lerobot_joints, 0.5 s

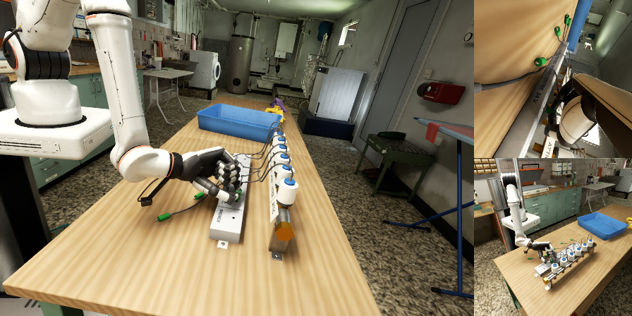R joints 37 44 124 95 80 92, 635 -178 63, 88 -28 -38, 30 95 2, 1, tips 24 50 154, 26 80 157, 9 65 88, -15 61 79, -32 59 72. Torso joints 501. Base. Camera 538 -714 421, 12 90 -42, 99 -7 12
{"j1.pos": 36.9, "j2.pos": 44.5, "j3.pos": 124.4, "j4.pos": 95.3, "j5.pos": 80.0, "j6.pos": 91.9, "grip.pos": 0, "thumb_x.pos": 24.3, "thumb_y.pos": 50.4, "thumb_z.pos": 154.0, "index_x.pos": 25.8, "index_y.pos": 79.8, "index_z.pos": 156.5, "middle_x.pos": 9.3, "middle_y.pos": 64.6, "middle_z.pos": 88.4, "ring_x.pos": -14.8, "ring_y.pos": 60.9, "ring_z.pos": 79.0, "little_x.pos": -31.6, "little_y.pos": 59.3, "little_z.pos": 72.0, "t1.pos": 501.4, "forward.pos": 0.0, "left.pos": 0.0, "turn_left.pos": 0.0}

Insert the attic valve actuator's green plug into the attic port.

{"j1.pos": 36.8, "j2.pos": 45.4, "j3.pos": 124.0, "j4.pos": 95.5, "j5.pos": 80.1, "j6.pos": 91.4, "grip.pos": 0, "thumb_x.pos": 26.6, "thumb_y.pos": 64.6, "thumb_z.pos": 147.8, "index_x.pos": 28.9, "index_y.pos": 65.8, "index_z.pos": 149.4, "middle_x.pos": 9.3, "middle_y.pos": 64.6, "middle_z.pos": 88.5, "ring_x.pos": -15.1, "ring_y.pos": 60.9, "ring_z.pos": 78.7, "little_x.pos": -30.8, "little_y.pos": 59.2, "little_z.pos": 72.2, "t1.pos": 501.3, "forward.pos": 0.1, "left.pos": 0.0, "turn_left.pos": 0.0}
